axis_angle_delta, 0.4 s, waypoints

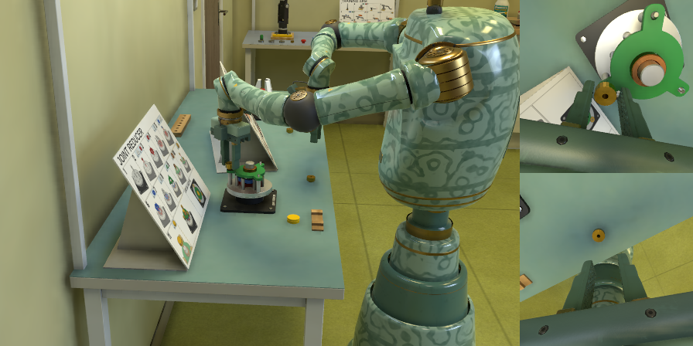R 330 -161 960, 0 -1 -100, -22 -98 1, 29. L 555 28 935, 0 -1 -100, -77 64 -1, 30. Base. Camera 307 1572 1538, 10 -92 -37, -99 -11 2

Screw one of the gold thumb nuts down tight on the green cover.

right position: 0.0 0.0 0.0
left position: 0.1 -0.1 0.0; rotation: 0.00 0.01 1.00 56.0
